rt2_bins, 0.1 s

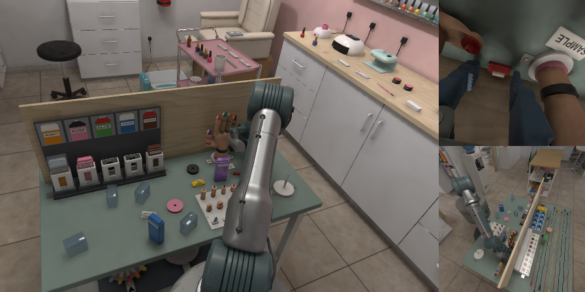R 483 -589 41, 46 -7 -88, 28 96 7, 58. Base. Camera -98 290 878, 46 -62 -63, -74 -67 12

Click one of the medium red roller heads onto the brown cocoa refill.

0 130 127 124 128 128 128 89 128 128 128
